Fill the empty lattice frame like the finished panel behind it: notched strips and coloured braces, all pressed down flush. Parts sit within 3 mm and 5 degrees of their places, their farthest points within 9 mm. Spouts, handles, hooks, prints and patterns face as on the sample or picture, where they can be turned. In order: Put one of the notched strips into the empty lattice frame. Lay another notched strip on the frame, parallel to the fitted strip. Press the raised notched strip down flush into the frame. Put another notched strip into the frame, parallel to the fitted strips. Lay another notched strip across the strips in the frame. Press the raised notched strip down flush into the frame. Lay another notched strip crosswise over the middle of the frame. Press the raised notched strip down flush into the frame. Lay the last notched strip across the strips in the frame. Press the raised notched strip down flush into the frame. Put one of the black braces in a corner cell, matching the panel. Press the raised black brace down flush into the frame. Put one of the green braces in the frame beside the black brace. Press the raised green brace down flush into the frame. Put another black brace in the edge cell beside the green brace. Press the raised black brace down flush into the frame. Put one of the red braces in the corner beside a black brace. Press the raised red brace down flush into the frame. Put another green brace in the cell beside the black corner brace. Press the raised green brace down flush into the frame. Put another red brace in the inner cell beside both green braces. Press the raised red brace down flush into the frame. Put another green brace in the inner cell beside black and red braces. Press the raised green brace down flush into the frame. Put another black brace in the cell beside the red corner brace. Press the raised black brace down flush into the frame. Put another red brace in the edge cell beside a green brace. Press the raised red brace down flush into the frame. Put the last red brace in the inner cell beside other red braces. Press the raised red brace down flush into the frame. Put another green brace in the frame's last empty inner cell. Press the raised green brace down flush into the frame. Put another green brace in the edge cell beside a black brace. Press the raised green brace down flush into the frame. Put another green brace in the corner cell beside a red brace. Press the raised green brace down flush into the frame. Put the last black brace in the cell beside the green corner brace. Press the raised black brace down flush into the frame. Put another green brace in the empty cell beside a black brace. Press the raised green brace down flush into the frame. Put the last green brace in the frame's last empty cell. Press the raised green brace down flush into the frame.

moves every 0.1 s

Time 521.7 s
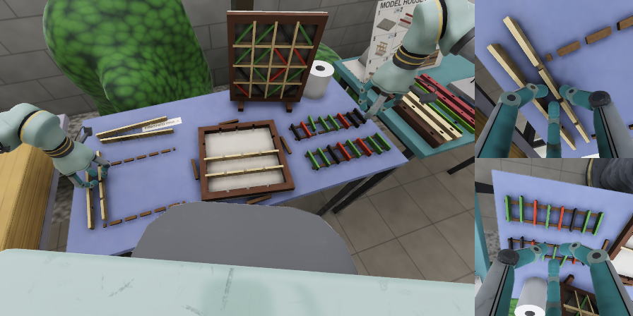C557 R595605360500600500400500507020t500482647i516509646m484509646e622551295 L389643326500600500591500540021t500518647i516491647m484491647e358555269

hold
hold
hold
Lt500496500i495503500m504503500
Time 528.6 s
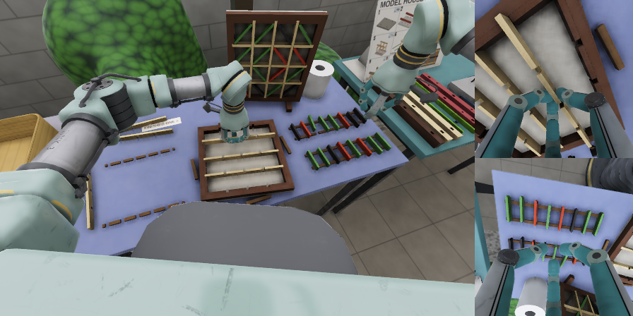C557 R595605359500600500400500507020t500482647i516509646m484509646e622551294 L497639361501600503487497599002t500511645i505494644m495494644e432573329

hold
hold
hold
hold
L499503499
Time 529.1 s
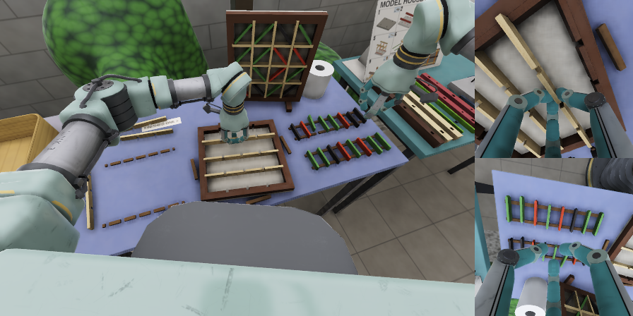C557 R595605359500600500400500507020t500482647i516509646m484509646e622551294 L497640361501600503487497599002t500511645i505494644m495494644e432573329

L499506499
L499509499
L499509499
L499509499
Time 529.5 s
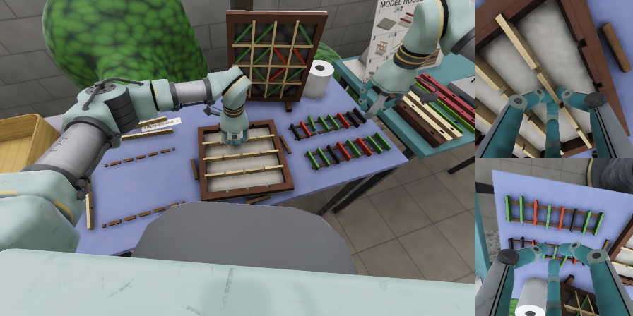C557 R595605359500600500400500507020t500482647i516509646m484509646e622551294 L497643361501600503487497599002t500511645i505494644m495494644e433575329

L499509499
L499508498
Lm525517477
hold
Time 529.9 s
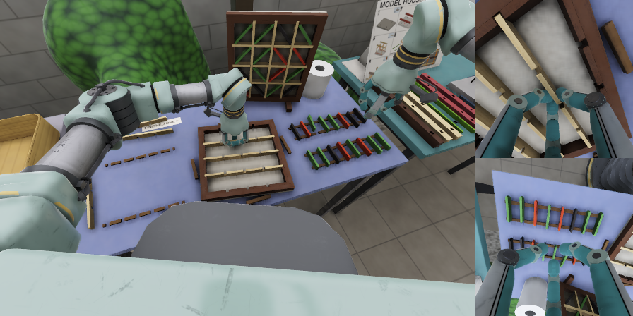C557 R595605360500600500400500507020t500482647i516509646m484509646e622551295 L497644361501600503487497599001t500511645i505494644m495494644e433576329

hold
L499503499
L499500499t500481489i480514484m520514484
L499499498t500493497i493505496m507505496
R499498499 Lt500501500i501500500m499500500
Lt500502500i502499500m498499500
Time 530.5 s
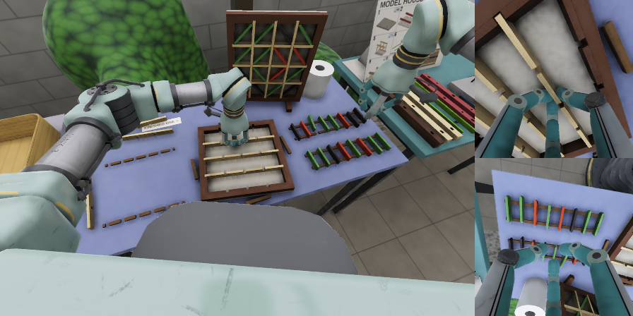C557 R595605360500600500400500507020t500482647i516509646m484509646e622551294 L497643361501600503487497599004t500513646i506494645m494494644e433575329

Lt500503499i502499499m498499499
Lt500503499i503498499m497498499
Lt500506500i507497501m493497501
Lt500506501i508497502m492497502
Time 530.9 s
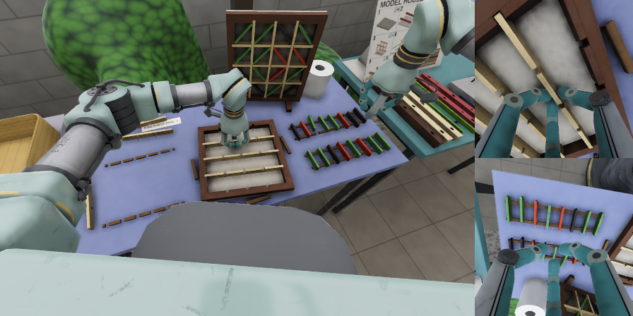C557 R595605359500600500400500507020t500482647i516509646m484509646e622551294 L497644361501600503487497599012t500517645i509492644m490492644e433576328

Lt500503501i507498502m493498502
Lm495499502
Li503500501
hold
hold
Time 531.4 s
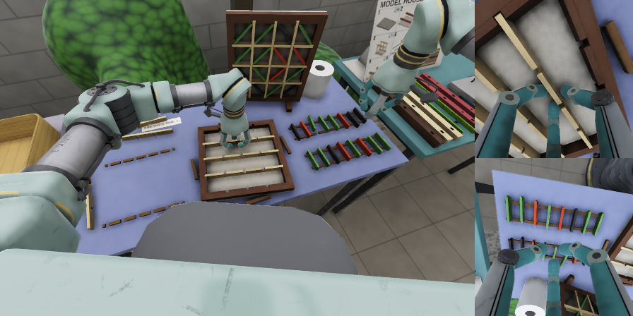C557 R595605359500600500400500507020t500482647i516509646m484509646e622551294 L497644361501600503487497599024t500520646i517490646m483490646e433576328

L499492499
L498485499
L492474497500502500500
L483468494500505500500t500498500i499501500m501501500
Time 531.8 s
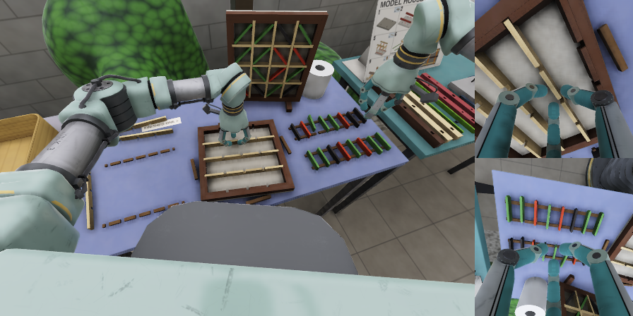C557 R595605359500600500400500507020t500482647i516509646m484509646e622551294 L496639360501600503488497599024t500520646i517490646m483490647e432573329

L468469488500510500500t500497499i495503498m505503498
L452476483500515500500t500499500i499501500m501501500
L440486478499518500500t500496498i494503497m506504497
L434493476499520501500t500502501i501499501m499499501
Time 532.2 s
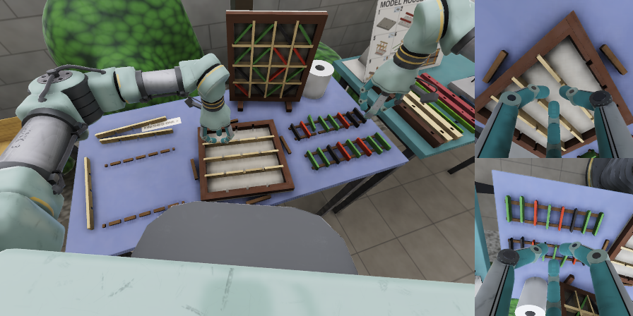C557 R595605359500600500400500507020t500482647i516509646m484509646e622551294 L481632355501600503504497600015t500517645i513493645m487492645e418567327

L432497474499521501500t500497499i496502498m504502498
L432499474499522501500t500495498i493504497m507504497
L431499474499522500500t500501501i503499501m497499501
L431499474499522500500t500503502
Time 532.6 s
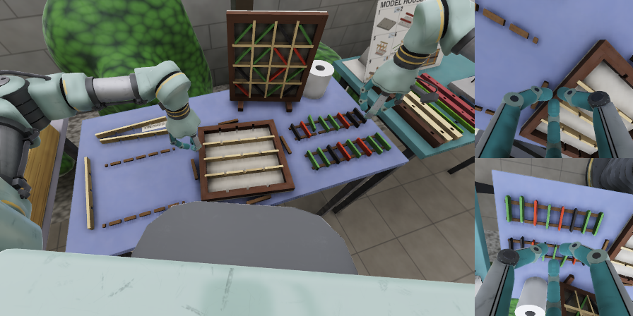C557 R595605359500600500400500507020t500482647i516509646m484509646e622551294 L459632347501600502528498596012t500516645i511494644m489494644e397563318

L431499474499522500500i506496503
L431499474500522501500
L432499475500521501500
L432499474500521501500
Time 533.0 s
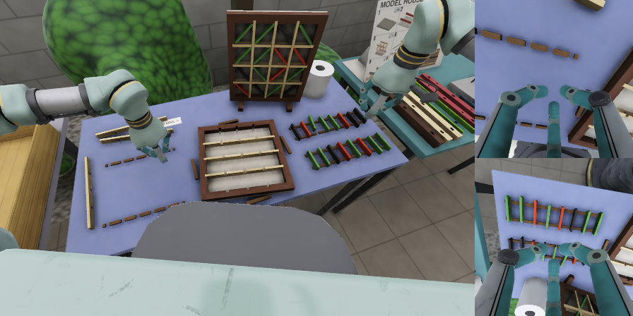C557 R595605359500600500400500507020t500482647i516509646m484509646e622551294 L437632339501600501551498586020t500518647i515491646m484491646e379560304

L432498475499522501500
L432499474499522501500
L432499474499522501500
L432501474500522501500
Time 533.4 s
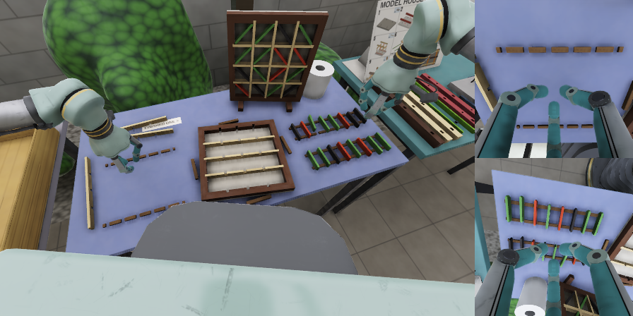C557 R595605360500600500400500507020t500482647i516509646m484509646e622551294 L414632331501600500570499571020t500518647i515491646m484491646e366556286

L432503475500522501500
L432507475500522501500
L434510475500521501500
L439512477500520501500
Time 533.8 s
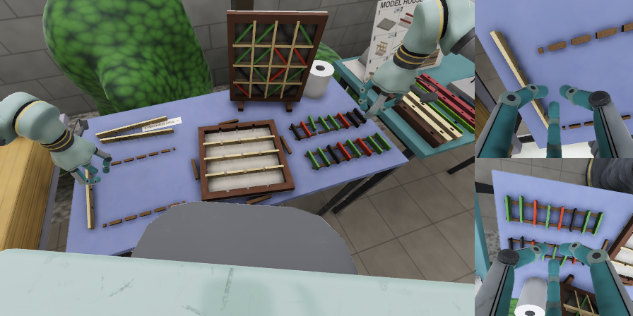C557 R595605360500600500400500507020t500482647i516509646m484509646e622551295 L393634324500600500585500552020t500518647i515491646m484491646e358553268

L451511481500516500500
L465508486500511500500
L481504492500506500500
hold
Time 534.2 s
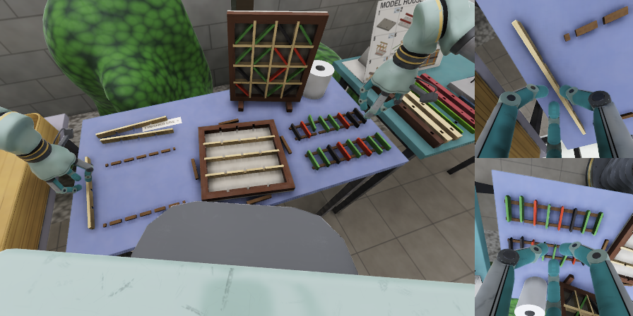C557 R595605360500600500400500507020t500482647i516509646m484509646e622551295 L381637320500600500591500541020t500518647i515491646m484491646e356553259

hold
hold
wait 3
L502499499
hold
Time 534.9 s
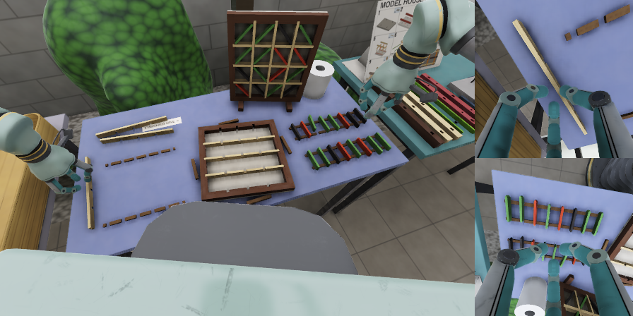C557 R595605360500600500400500507020t500482647i516509646m484509646e622551295 L381637320500600500591500541020t500518647i515491646m484491646e356553259

hold
L501498499
L501498499
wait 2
L501503500500501500500
L501507500
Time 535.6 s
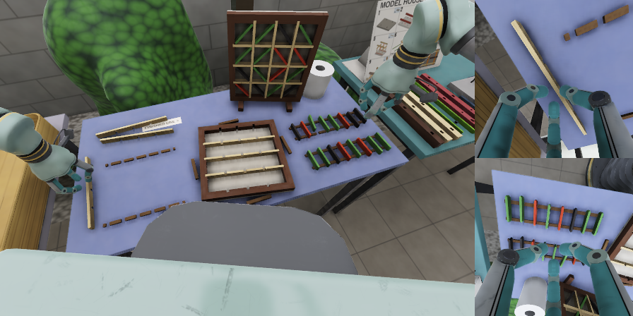C557 R595605360500600500400500507020t500482647i516509646m484509646e622551295 L381638320500600500591500541020t500518647i515491646m484491646e356553259

L501512500
L500514499
L500513499
L500510499
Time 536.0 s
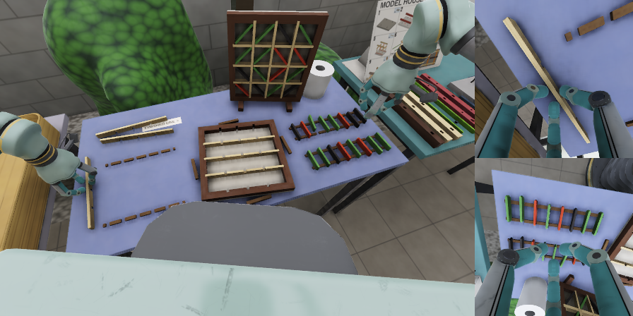C557 R595605360500600500400500507020t500482647i516509646m484509646e622551295 L381643320500600500592500540020t500518647i515491646m484491646e356554261

L501505499
hold
hold
Lt500495500i497502500m503501500
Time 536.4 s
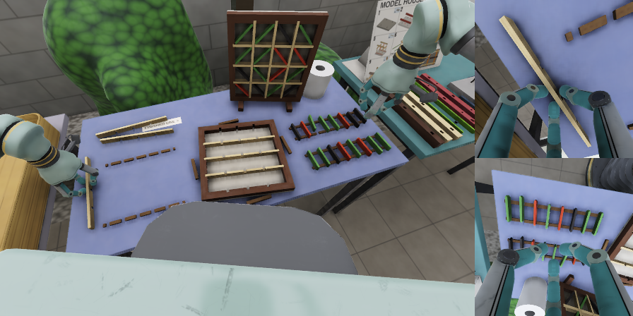C557 R595605360500600500400500507020t500482647i516509646m484509646e622551295 L381644320500600500592500540020t500518647i515491646m484491646e356554261

Li496503500m504502500
Lt500494500
Lt500494500i496503500m504502500
Lt500499500i500501500m504502500
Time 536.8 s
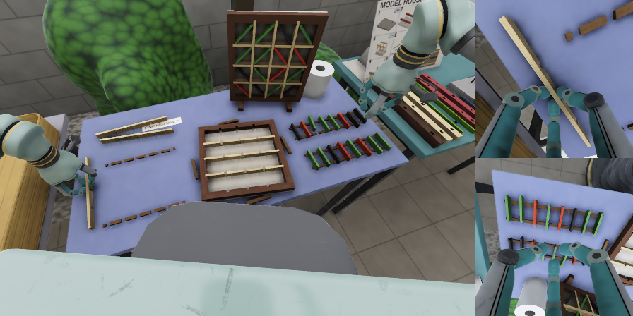C557 R595605360500600500400500507020t500482647i516509646m484509646e622551295 L381644320500600500592500540012t500513648i512493647m488492647e356554261

Lm504503500
Lm505504500
Lm505504500
Lt500497499i498501499m502502499
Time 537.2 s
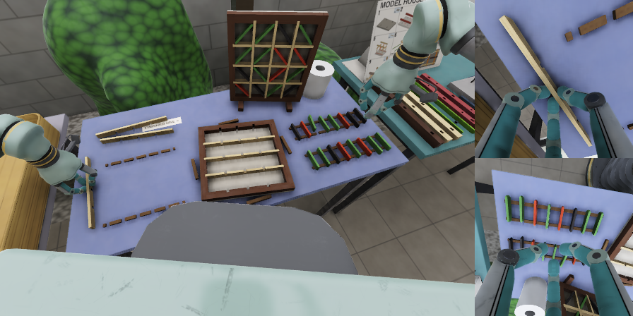C557 R595605360500600500400500507020t500482647i516509646m484509646e622551295 L381644320500600500592500540010t500514648i513493647m492494648e356554261

Lt500487493i486508492m513508491
Lt500477487i475514482m524515480
Lt500471481i470518475m529519472
Lm526519475
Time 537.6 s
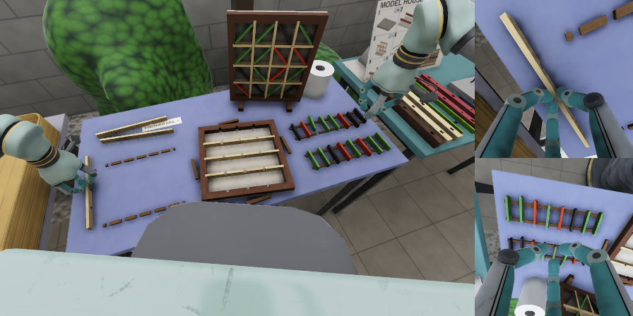C557 R595605360500600500400500507020t500482647i516509646m484509646e622551295 L381644320500600500592500540002t500511646i506494644m496494645e356554261

Lt500474483m527519474
hold
hold
L500492499
L501485499
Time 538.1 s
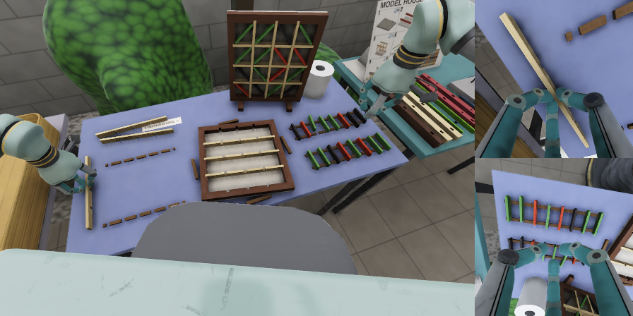C557 R595605360500600500400500507020t500482647i516509646m484509646e622551295 L381643320500600500592500540002t500511646i506494644m496494645e356554261

L501474500
L505468500
L515468503500501500500
L528475505500502500500
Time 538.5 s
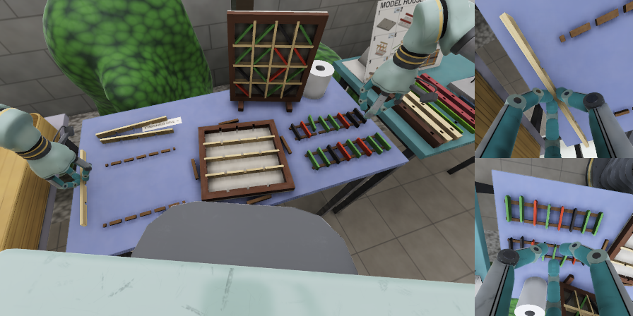C557 R595605360500600500400500507020t500482647i516509646m484509646e622551295 L384634320500600500592500540002t500511646i506494644m496494645e356552259

L545484510500503500500
L558492513500503500500e511503543
L567496516500503500500
L570498516500504500500
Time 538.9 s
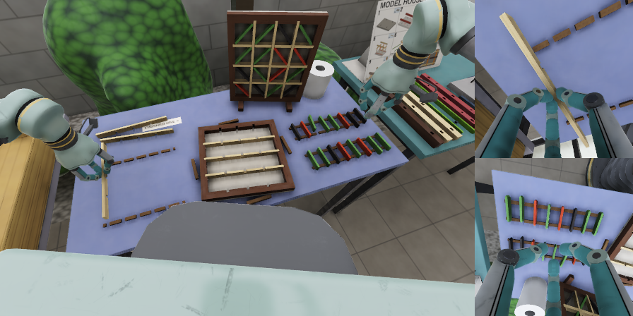C557 R595605360500600500400500507020t500482647i516509646m484509646e622551295 L402631325500600500593500537002t500511646i506494644m496494645e358553270

L571498516500504499500
L571499515500504499500
L572499516500504499500
L571499516500503499500
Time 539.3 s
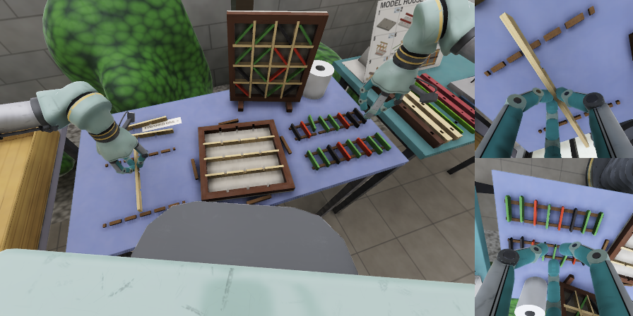C557 R595605360500600500400500507020t500482647i516509646m484509646e622551295 L425631330501600500595499532002t500511646i506494644m496494645e367556288

L571499516500504499500
L571499516500503499500
L571498516501504499500
L571498516501504499500
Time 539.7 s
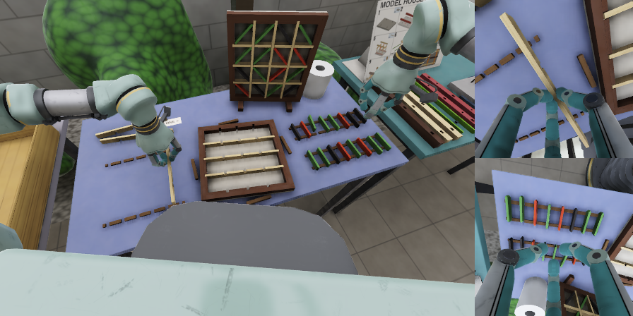C557 R595605360500600500400500507020t500482647i516509646m484509646e622551294 L448631336501600500596499529002t500511646i506494644m496494645e381559307

L570498515500504499500
L570499515500504499500
L570499515500504499500
L570499516501504499500
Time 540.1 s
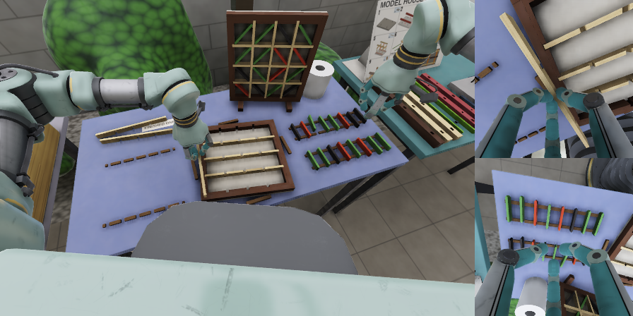C557 R595605359500600500400500507020t500482647i516509646m484509646e622551294 L471632341502600500597498524002t500511646i506494644m496494645e400561321

L570499516501504499500
L570499516501503499500
L570502516500503499500
L570505516500504499500
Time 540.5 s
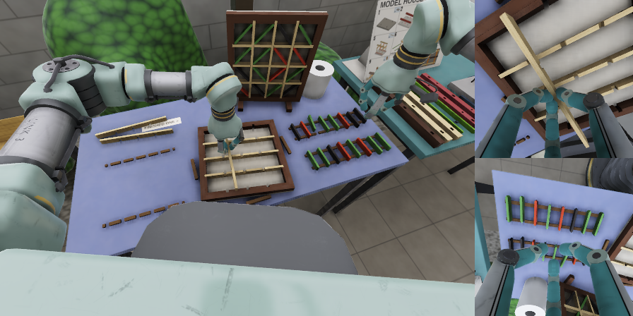C557 R595605359500600500400500507020t500482647i516509646m484509646e622551294 L494632347502600500598498521002t500511646i506494644m496494645e422563329

L567508515500504499500
L562509514501504499500
L549508511
L535506507501502499500
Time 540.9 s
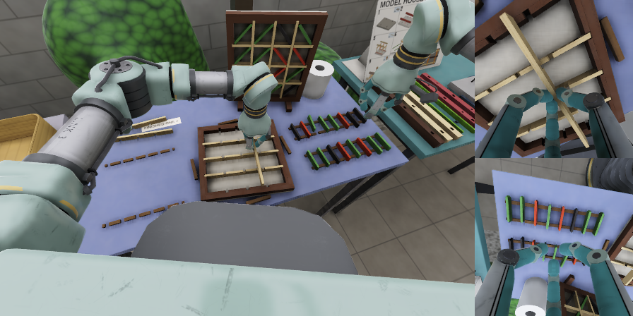C557 R595605359500600500400500507020t500482647i516509646m484509646e622551294 L514635351503600500599497517002t500511646i506494644m496494645e443565332

L519503504
hold
hold
hold
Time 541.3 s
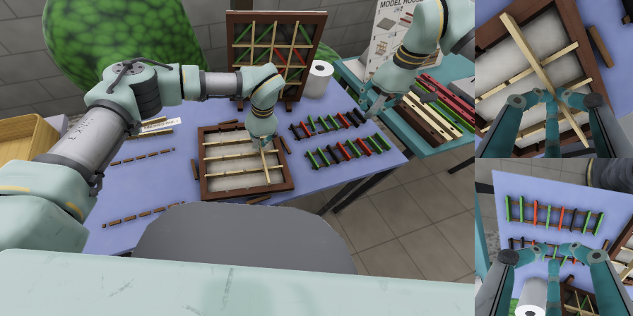C557 R595605359500600500400500507020t500482647i516509646m484509646e622551294 L517636352503600500599497516002t500511646i506494644m496494645e449565332

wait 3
L498498498
L497498498
hold
hold
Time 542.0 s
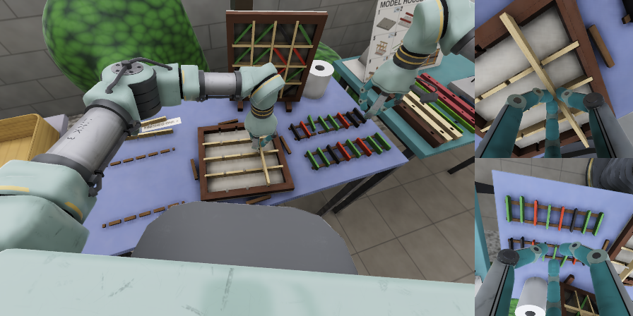C557 R595605359500600500400500507020t500482647i516509646m484509646e622551294 L517636352504600500599497516002t500511646i506494644m496494645e448565332

L498499499
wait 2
L499501499500499500500
L499503499
L499503499
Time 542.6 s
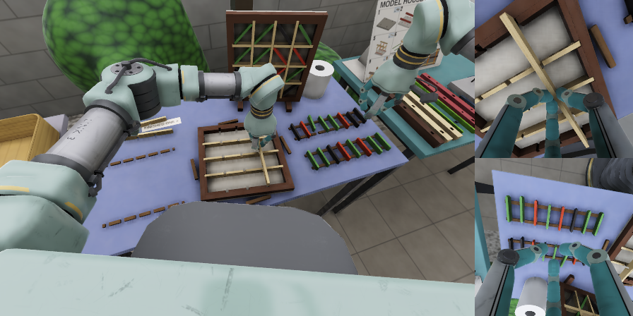C557 R595605359500600500400500507020t500482647i516509646m484509646e622551294 L517637352503600500599497516002t500511646i506494644m496494645e448566332

L499503499
L499503499
L499504499
L499504499
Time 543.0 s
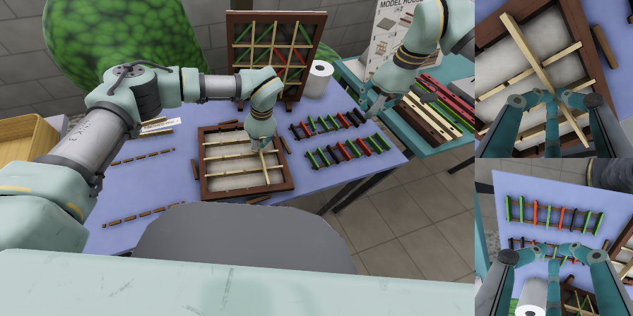C557 R595605359500600500400500507020t500482647i516509646m484509646e622551294 L517638352503600500599497517002t500511646i506494644m496494645e448567331

L499503499
L499502499
hold
hold
